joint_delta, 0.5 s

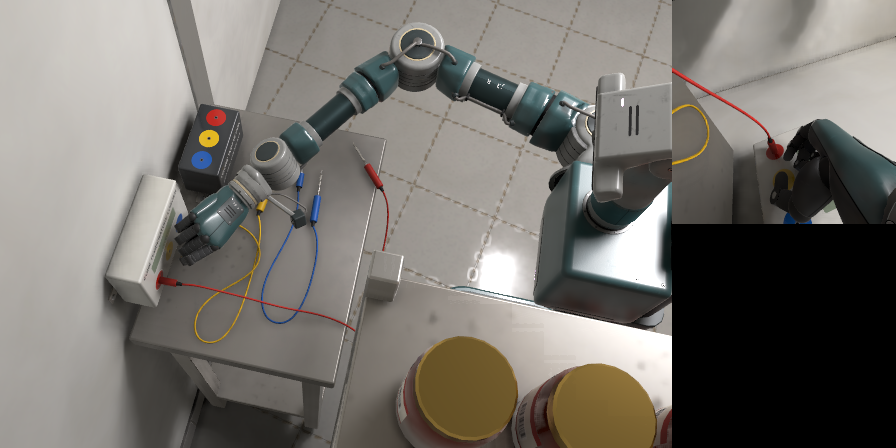R joints 90 21 -99 76 -155 -3 -147, 709 150 104, 68 42 -60, 0 82 58, 7, tips 17 31 107, 18 63 108, 6 44 73, -10 40 65, -21 39 59. Torso joints 600. Base. Camera 392 529 1211, 6 -41 -91, -98 -22 3

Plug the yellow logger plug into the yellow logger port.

R570537434621546693461505t500497499i499503500m500500500r500500500l501500500 B500500500
